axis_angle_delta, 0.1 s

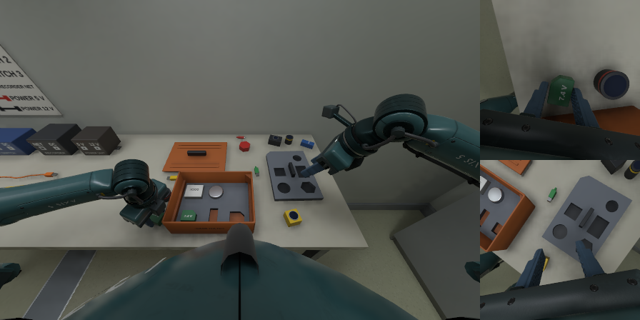R 405 -199 167, 30 30 -91, 73 -68 1, 51. L 328 259 27, 5 16 -99, 94 -34 -1, 39. Base. Head 0 46. Camera 110 0 498, 70 0 -72, 0 -100 0

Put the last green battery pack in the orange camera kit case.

right rotation: -0.38 0.86 0.33 0.1
left position: 0.0 0.0 0.0; gripper: 2.2
base: 0.0 0.0 0.0
head: 0.1 -0.1
